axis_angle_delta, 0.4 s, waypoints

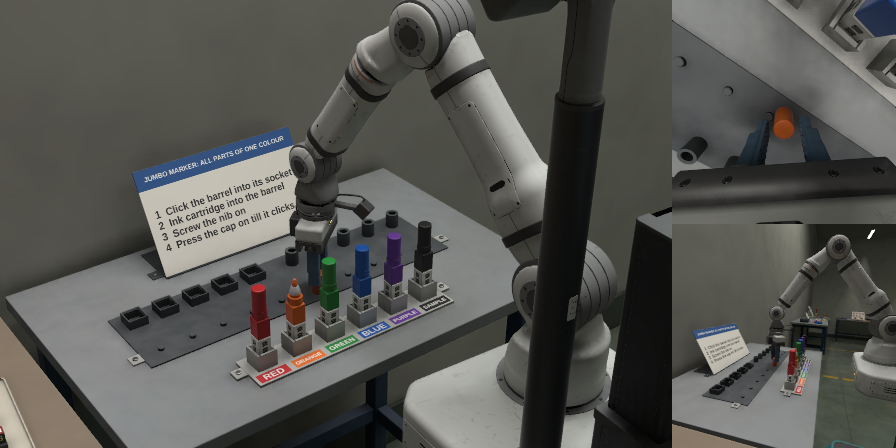R 542 114 39, 0 0 -100, -70 72 0, 34. Base. Camera -820 907 1036, 74 -45 -49, -52 -85 -1

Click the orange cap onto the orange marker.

position: 0.0 0.0 -1.2; rotation: -0.08 -0.11 0.99 0.3
